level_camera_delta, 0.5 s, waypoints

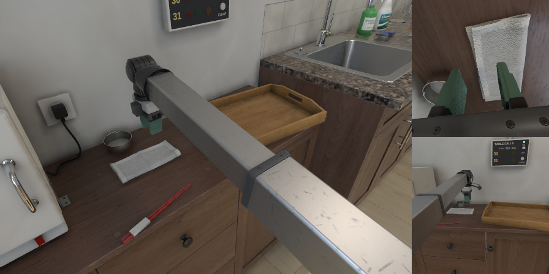R -184 436 690, 0 100 0, 64 0 -77, 43. Camera 530, -2 57 82, 100 3 0

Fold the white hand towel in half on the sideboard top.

R454558467500500500496
